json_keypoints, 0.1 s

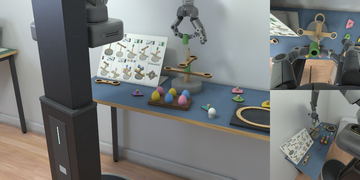R 619 -103 298, 0 0 -100, 25 -97 0, 27, tips 0 -28 158, 30 94 176, 0 22 160, -30 98 175. Base. Camera -738 -926 668, 69 61 -39, 66 -75 -1
{"arm": {"points": [619.3, -102.9, 417.8, 613.5, -80.2, 297.8, 625.3, -125.4, 297.8], "thumb": [0.0, -28.5, 157.6], "index": [30.3, 94.5, 176.1], "middle": [0.0, 21.5, 160.0], "ring": [-30.3, 97.8, 175.4]}, "base": [0.0, 0.0, 0.000]}

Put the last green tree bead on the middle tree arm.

{"arm": {"points": [623.5, -106.2, 415.7, 619.5, -90.6, 295.7, 627.7, -121.8, 295.7], "thumb": [0.0, -23.5, 156.1], "index": [30.3, 95.0, 176.0], "middle": [0.0, 13.0, 156.4], "ring": [-30.3, 98.0, 175.3]}, "base": [0.2, 0.0, 0.000]}
